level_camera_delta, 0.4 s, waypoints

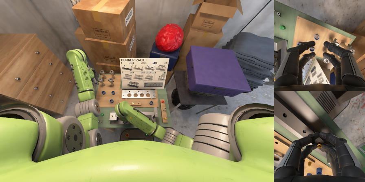R -78 760 153, 0 100 0, -70 0 -72, 0, tips 18 -6 145, 18 7 145, -18 12 146, -18 -13 145. L -341 620 412, 0 100 0, -34 0 94, 22, tips 18 19 146, 18 -19 146, -18 -19 146, -18 19 146. Base. Head 0 62. Camera 809, 0 88 47, 100 0 0

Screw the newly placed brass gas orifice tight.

R495499497500532500500t500503500i500495498m500486495r500514494 L500500500500500500501t500500500i500500500m500500500r500500500 B500500500
